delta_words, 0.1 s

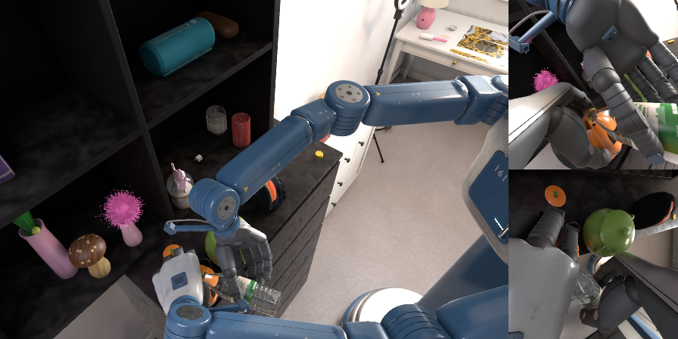R -25 827 336, 21 68 -70, 21 67 71, 50, tips 22 27 177, 30 98 178, 5 99 178, -18 97 172, -40 94 155. L -145 862 370, 1 97 26, 39 23 -89, 93, tips 21 -7 177, 30 -121 178, 6 -122 178, -17 -117 173, -39 -126 155. Camera 956, 0 75 66, 100 0 0

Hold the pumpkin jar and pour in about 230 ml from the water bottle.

R up 1 tipaway 0 close 15t501520496i500487497m500492498r500498500l500500500 L right 0 close 15t500491500i500505500m500504499r500500500l500500500
